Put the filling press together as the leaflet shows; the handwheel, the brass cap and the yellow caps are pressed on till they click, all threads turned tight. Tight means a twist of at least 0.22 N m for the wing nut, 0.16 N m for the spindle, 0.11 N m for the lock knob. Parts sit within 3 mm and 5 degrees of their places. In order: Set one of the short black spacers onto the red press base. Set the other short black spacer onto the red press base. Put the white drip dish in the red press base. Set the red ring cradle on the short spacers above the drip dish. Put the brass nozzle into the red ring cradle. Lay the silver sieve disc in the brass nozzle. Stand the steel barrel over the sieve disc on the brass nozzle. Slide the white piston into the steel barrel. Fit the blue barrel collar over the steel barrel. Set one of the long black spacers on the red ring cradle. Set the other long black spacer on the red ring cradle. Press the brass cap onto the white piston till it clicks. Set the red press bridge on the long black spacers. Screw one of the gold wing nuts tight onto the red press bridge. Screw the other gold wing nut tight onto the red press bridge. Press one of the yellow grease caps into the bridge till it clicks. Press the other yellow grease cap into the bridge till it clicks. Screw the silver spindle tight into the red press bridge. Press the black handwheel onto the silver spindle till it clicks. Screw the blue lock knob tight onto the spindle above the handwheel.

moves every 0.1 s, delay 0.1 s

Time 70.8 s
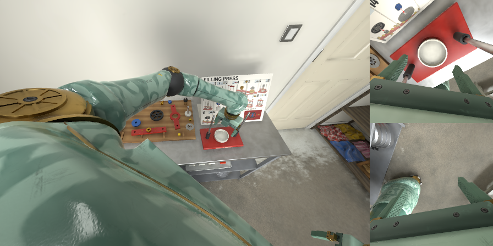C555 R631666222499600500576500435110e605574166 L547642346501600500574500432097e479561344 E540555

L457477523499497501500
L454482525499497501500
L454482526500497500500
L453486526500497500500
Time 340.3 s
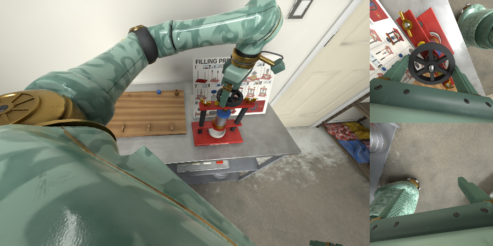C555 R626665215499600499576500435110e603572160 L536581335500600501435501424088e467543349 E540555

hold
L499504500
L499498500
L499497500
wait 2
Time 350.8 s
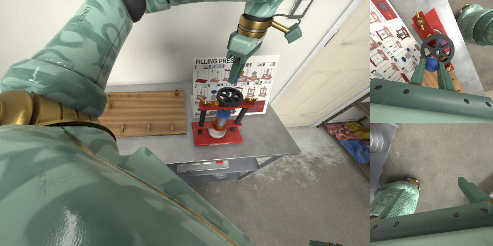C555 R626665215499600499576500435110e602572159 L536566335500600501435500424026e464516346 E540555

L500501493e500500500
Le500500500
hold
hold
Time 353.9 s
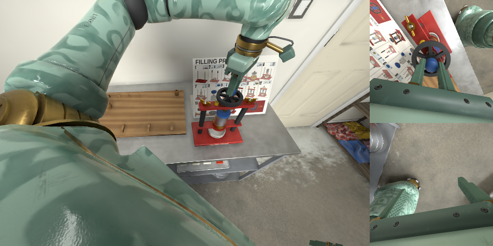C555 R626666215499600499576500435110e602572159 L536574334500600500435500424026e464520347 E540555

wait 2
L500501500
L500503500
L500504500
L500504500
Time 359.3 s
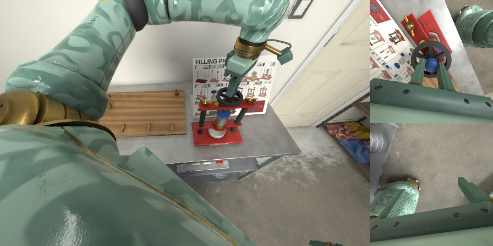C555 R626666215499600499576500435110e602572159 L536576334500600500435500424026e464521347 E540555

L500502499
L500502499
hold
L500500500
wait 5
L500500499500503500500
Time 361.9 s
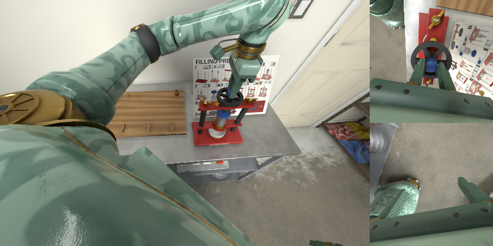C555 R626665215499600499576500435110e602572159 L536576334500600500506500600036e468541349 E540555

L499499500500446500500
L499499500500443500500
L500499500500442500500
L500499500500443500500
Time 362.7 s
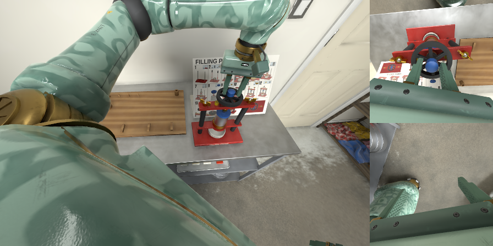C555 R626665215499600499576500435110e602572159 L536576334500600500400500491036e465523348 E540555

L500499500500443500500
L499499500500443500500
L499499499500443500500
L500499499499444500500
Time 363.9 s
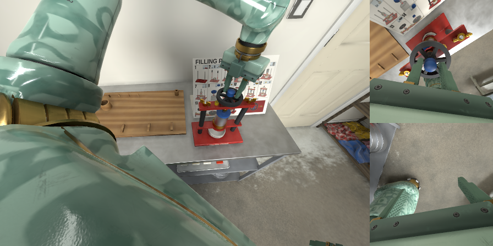C555 R626665215499600499576500435110e603572159 L536576335500600500573501432026e466503340 E540555

L500499498500554500500
L500499498500558499500
L500500498499559499500
L500500498500559500500
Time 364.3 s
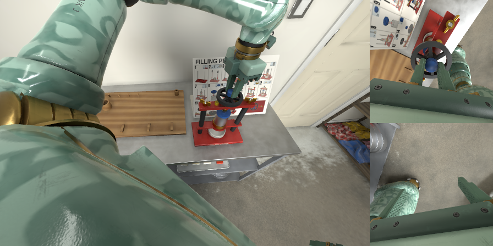C555 R626665215499600499576500435110e602572159 L536576334500600500509500400026e464512344 E540555

L500500499500558500500
L500500499499559500500
L500500499500558499500
L500500499500558499500
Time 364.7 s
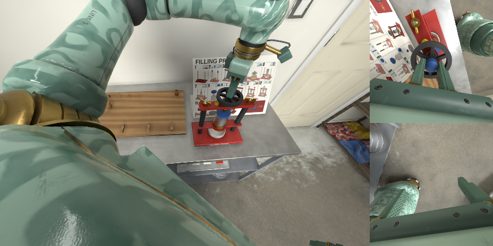C555 R626665215499600499576500435110e602572159 L536576334500600500430500429026e464521347 E540555

L500500499500557500500
L500500499500559500500
L500500499500558499500
L500500499500558499500
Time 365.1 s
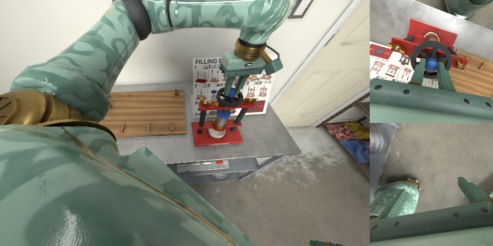C555 R626665215499600499576500435110e602572159 L536576334500600500402500519026e465530348 E540555

L500500499500558500500
L500500499500557500500
L500500499499558500500
L500500499499558500500
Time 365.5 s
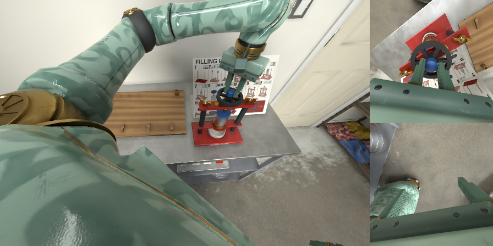C555 R626665215499600499576500435110e602572159 L536576334499600500451499587026e467537349 E540555

L500500499499558499500
L500500499500554499500e503513499
L501500499500533499500
L501500499499511500500
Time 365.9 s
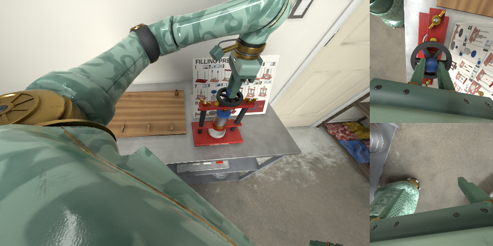C555 R626665215499600499576500435110e602572159 L536576334500600501518499598026e468543348 E540555

hold
hold
L500500500500500500500
hold
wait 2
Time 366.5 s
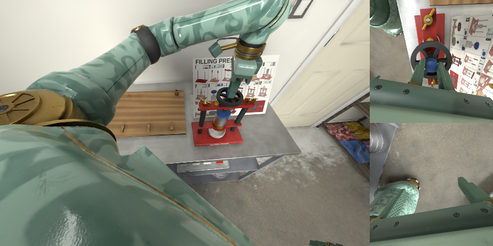C555 R626665215499600499576500435110e603572159 L536576335500600500522500598026e468543348 E540555

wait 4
L500500500500496500510
L500500499500476500500
L500500499500454500500
L499499499500445499500
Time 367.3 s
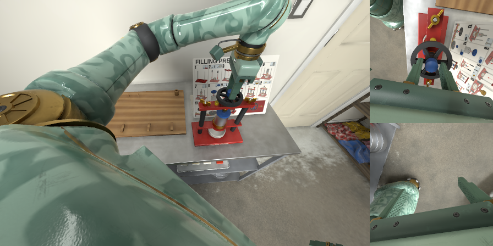C555 R626665215499600499576500435110e602572159 L536576334499600500486500599036e467539349 E540555

L499499500500444499500
L499499500500443500500
L500499500500443500500
L500499500500443500500
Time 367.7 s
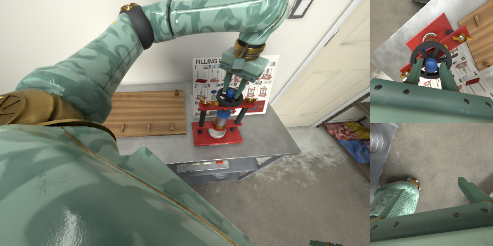C555 R626665215499600499576500435110e602572159 L536576334500600500410500544036e465530349 E540555

L500499500499443500500
L500499499499444500500
L500499499500443500500
L500499499500443500500
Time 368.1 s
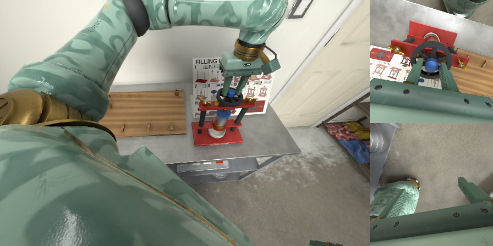C555 R626665215499600499576500435110e602572159 L536576334500600500408500460036e464522347 E540555

L499499500500442500500
L499499500500442500500
L500499500499443500500
L500499499499444500500
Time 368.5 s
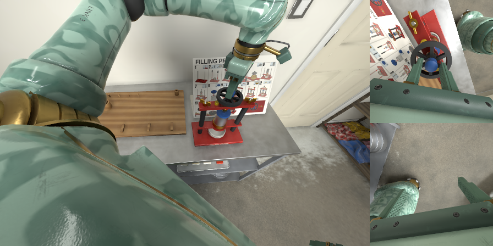C555 R626665215499600499576500435110e602572159 L536576334500600500462500407036e464514345 E540555

L500500499500444501500
L500500500500444501500
L500499500500443500500
L500499500500443499500
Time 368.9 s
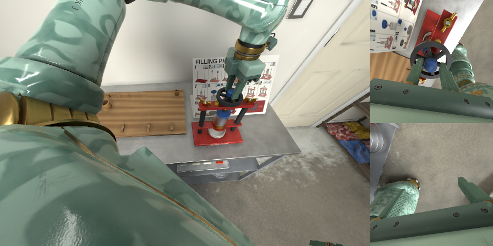C555 R626665215499600499576500435110e602572159 L536576334500600500555500417036e465505341 E540555

L499499499499451500481e501491495
L499499499499492500500
L500500500500535500500
L499500501501554500500
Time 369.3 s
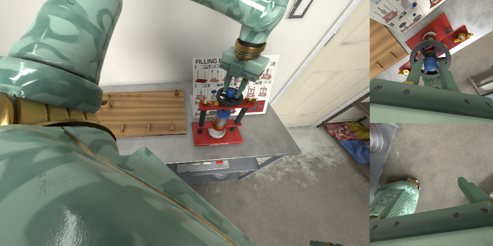C555 R626665215499600499576500435110e602572159 L536576334500600500559500419036e465506342 E540555

L499500500500557500500
L499500500500557500500
L500500499500557500500
L500500499500557499500
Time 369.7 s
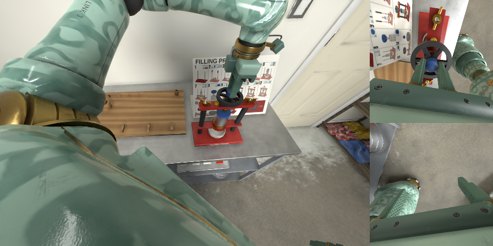C555 R626665215499600499576500435110e602572159 L536576334500600500476500403026e464515345 E540555

L500500499500557499500
L499500499500557500500
L499500499500558500500
L499501499500557499500
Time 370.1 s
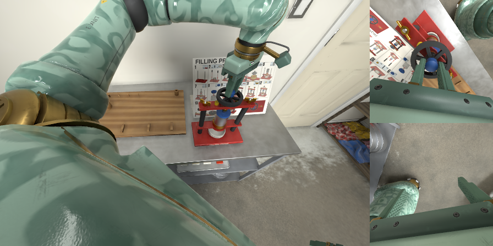C555 R626665215499600499576500435110e602572159 L536576334500600500406500466026e464524348 E540555

L499501499500557499500
L499501499500557500500
L499501499500557500500
L499501499500557499500
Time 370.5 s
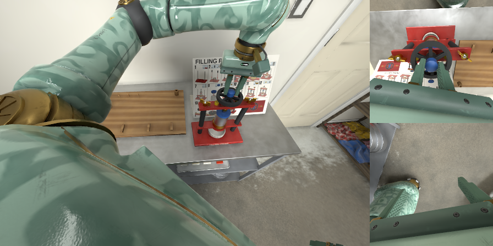C555 R626665215499600499576500435110e602572159 L536576334500600500413500550026e465532349 E540555

L499501499500557499500
L499501499500557500500
L499501499500558500500
L499501499499557500500
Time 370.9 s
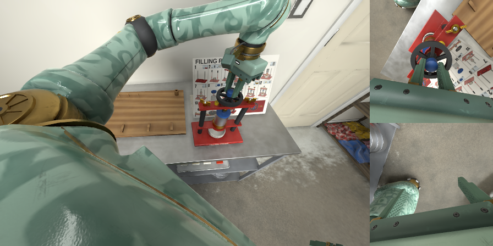C555 R626665215499600499576500435110e602572159 L536576334500600501483499598026e467540349 E540555

L499501499499553500500e503513499
L499501499500532500500
L499501499500511500500
L499501499499502500500
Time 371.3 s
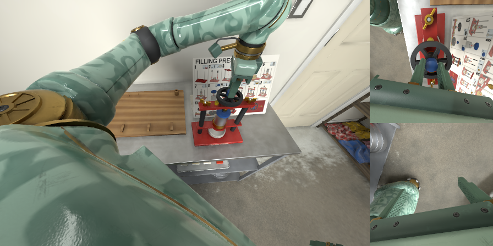C555 R626665215499600499576500435110e602572159 L536576335500600501522499597026e468543348 E540555

hold
hold
L499501499500475500510
L499501499500451500500
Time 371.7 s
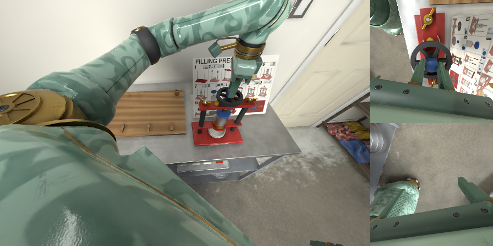C555 R626665215499600499576500435110e602572159 L536576334500600501497499600036e468542349 E540555

L499500499499443500500
L500499500499443500500
L500499500500442500500
L500499499500443500500
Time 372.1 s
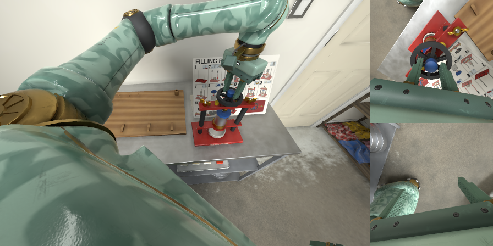C555 R626665215499600499576500435110e602572159 L536576334500600500429500570036e465533349 E540555

L500499499500444500500
L500499500500443500500
L500499500500443500500
L499499500500444500500
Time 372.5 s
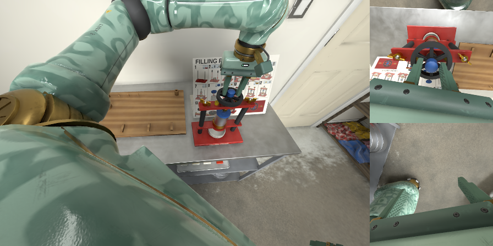C555 R626665215499600499576500435110e602572159 L536576334500600500402500480036e464524348 E540555

L499499499500443500500
L500499499499443500500
L500499500499444500500
L500499500500443500500
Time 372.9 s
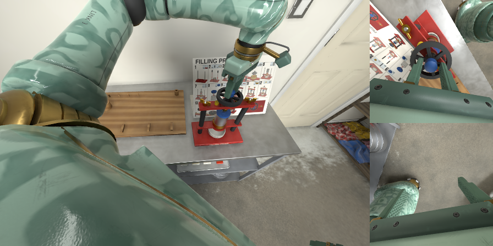C555 R626665215499600499576500435110e602572159 L536576334500600500442500418036e464516346 E540555

L500499499500443500500
L500499499499443500500
L500499500499443500500
L499499500500444500500
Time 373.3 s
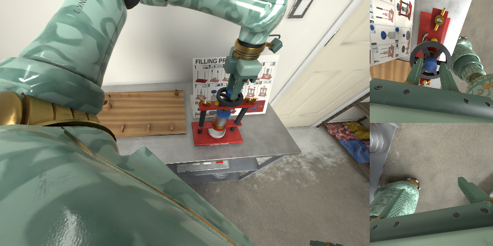C555 R626665215499600499576500435110e602572159 L536576334500600500537500407036e465508342 E540555

L499499500500444500500
L500500499500452500481e503491495
L500500499500491500500
L499500500499534500500
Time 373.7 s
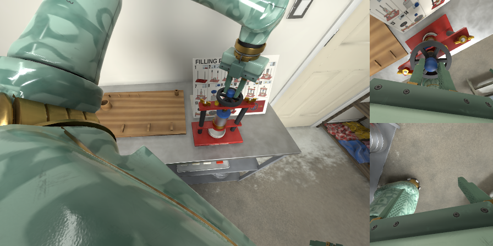C555 R626665215499600499576500435110e603572159 L536576335500600501573500432026e465504341 E540555

L500500499499555500500
L500500499500559500500
L500500499500558500500
L500500499500559500500
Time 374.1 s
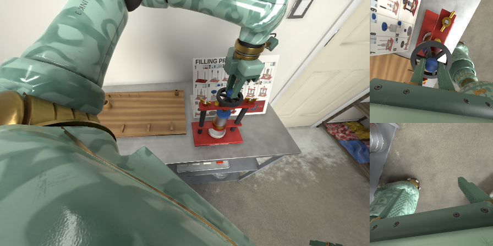C555 R626665215499600499576500435110e602572159 L536576334500600500499500400026e464513345 E540555

L500500499500559499500
L500501499500558499500
L500501499500558500500
L500501499500558500500
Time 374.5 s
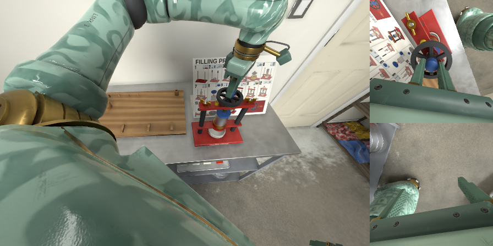C555 R626665215499600499576500435110e602572159 L536576334500600500423500437026e464522347 E540555

L500501499500558499500
L499501499500559499500
L499501499500558500500
L499501499500559500500
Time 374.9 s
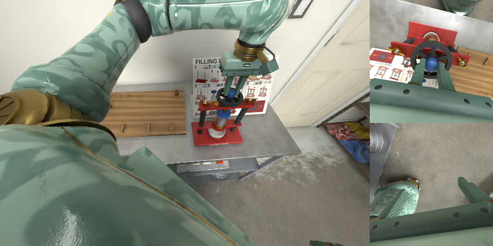C555 R626665215499600499576500435110e602572159 L536576334500600500404499529026e465530349 E540555

L499501499500558499500
L499501499500558500500
L499501499500558500500
L499501499499558500500
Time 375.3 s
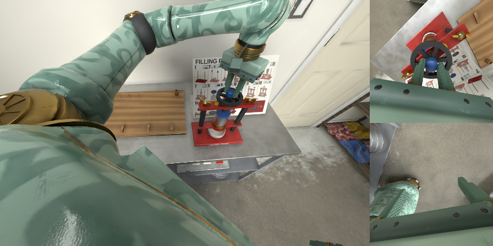C555 R626665215499600499576500435110e602572159 L536576335500600501450499587026e467538349 E540555

L499501499499559500500
L499501499499554500500e503515499
L499501499500534500500
L499501499500513500500
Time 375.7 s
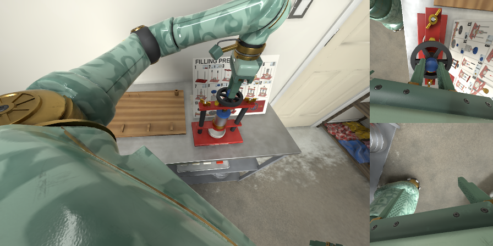C555 R626665215499600499576500435110e602572159 L536576334500600501519499598026e468543348 E540555

L499501499499503500500
hold
L499499500500500500500
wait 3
L500500499500476500510
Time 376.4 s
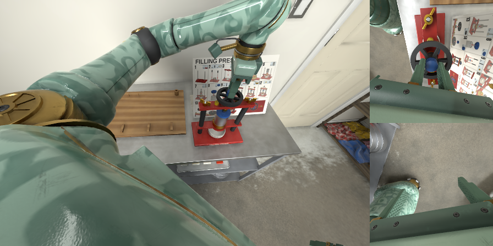C555 R626665215499600499576500435110e602572159 L536576334500600500522500598026e468544348 E540555

L500501499500452500500
L499500500499444500500
L499500500499443500500
L500500500500443500500
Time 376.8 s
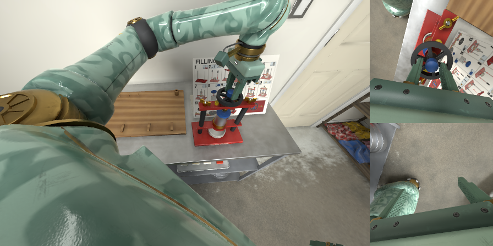C555 R626665215499600499576500435110e602572159 L536576334500600500455500589036e466536349 E540555

L500499500500443500500
L500498500500444500500
L499499500500443500500
L499499500500443500500
